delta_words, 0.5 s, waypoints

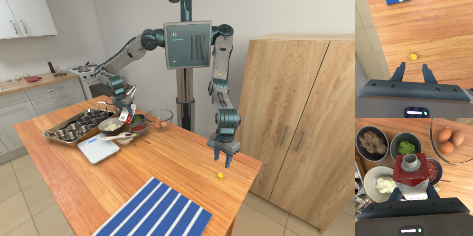R -328 463 871, 6 99 12, 92 0 -40, 55. L 167 508 504, 1 100 0, -61 1 79, 46. Camera 1504, -2 50 87, 100 4 0

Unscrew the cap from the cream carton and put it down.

R left 4 down 7 away 8 tipnear 3 ccw 8 tipleft 1 close 3 L up 2 tipaway 0
